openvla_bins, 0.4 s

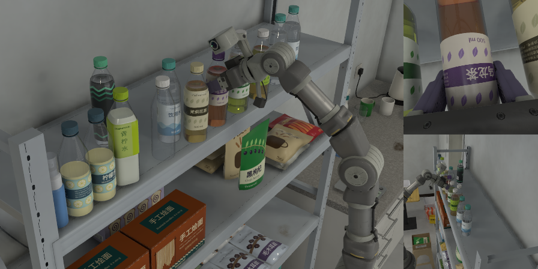R 32 -137 1453, -69 21 69, -58 41 -70, 68. Camera 2520, 3 -85 -52

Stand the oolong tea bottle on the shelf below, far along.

129 120 123 128 128 128 157
